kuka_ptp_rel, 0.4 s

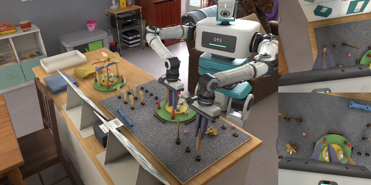R joints 101 19 -108 86 -78 76 -100, 495 -73 122, 1 0 -100, -28 -96 0, 26. L joints 93 16 -93 43 -88 84 12, 660 184 159, 12 -3 -99, -26 -96 0, 14. Torso joints 389. Base. Camera 1406 550 889, -62 -59 -52, -66 75 -7

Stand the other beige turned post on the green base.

R: PTP_REL {A1 2.05, A2 5.27, A3 -0.45, A4 -2.63, A5 2.03, A6 2.37, A7 8.37}
L: PTP_REL {A1 4.78, A2 5.01, A3 -1.34, A4 23.31, A5 1.77, A6 1.49, A7 18.24}
L: GRIP(0.4)
SET_torso({t1 -0.9})
